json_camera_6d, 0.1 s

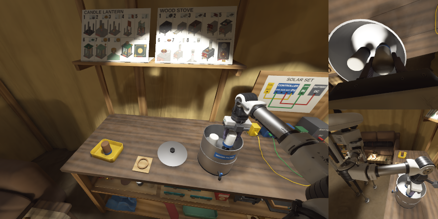R 355 150 628, -1 85 53, 98 10 -15, 47. Base. Camera 677, 0 -84 -54
{"arm": {"position": [0.355, 0.150, 0.628], "rotation": [0.181, -0.516, 0.837, 0.983, 0.100, -0.151], "gripper": 0.047}, "base": [0.000, 0.000, 0.000]}

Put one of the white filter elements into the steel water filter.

{"arm": {"position": [0.355, 0.165, 0.638], "rotation": [0.139, -0.524, 0.840, 0.990, 0.077, -0.115], "gripper": 0.037}, "base": [0.000, 0.000, 0.000]}
